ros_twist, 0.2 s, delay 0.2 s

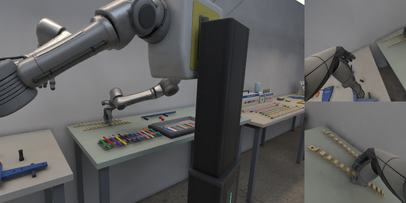R 675 -95 878, 0 0 -100, 96 -27 0, 28, tips 15 29 135, 25 73 135, 6 73 135, -11 73 131. L 501 338 1174, 0 0 -100, -100 0 0, 104, tips 9 10 133, 25 -112 135, 6 -113 135, -11 -113 131. Base. Camera -341 658 1261, 63 -75 -18, -77 -64 2

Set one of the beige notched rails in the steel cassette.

right_twist: {linear: {x: 0.000, y: -0.003, z: -0.002}, angular: {x: 0.00, y: 0.00, z: 0.00}}
right_gripper: {position: 0.027}
right_thumb: {thumb_x: 0.002, thumb_y: 0.012, thumb_z: 0.002}
right_index: {index_x: 0.000, index_y: 0.000, index_z: 0.000}
right_middle: {middle_x: 0.000, middle_y: 0.000, middle_z: 0.000}
right_ring: {ring_x: 0.000, ring_y: -0.005, ring_z: 0.000}
left_twist: {linear: {x: 0.000, y: 0.000, z: 0.000}, angular: {x: 0.00, y: 0.00, z: 0.00}}
left_gripper: {position: 0.104}
left_thumb: {thumb_x: 0.000, thumb_y: 0.000, thumb_z: 0.000}
left_index: {index_x: 0.000, index_y: 0.000, index_z: 0.000}
left_middle: {middle_x: 0.000, middle_y: 0.000, middle_z: 0.000}
left_ring: {ring_x: 0.000, ring_y: 0.000, ring_z: 0.000}
cmd_vel: {linear: {x: 0.000, y: 0.000}, angular: {z: 0.00}}
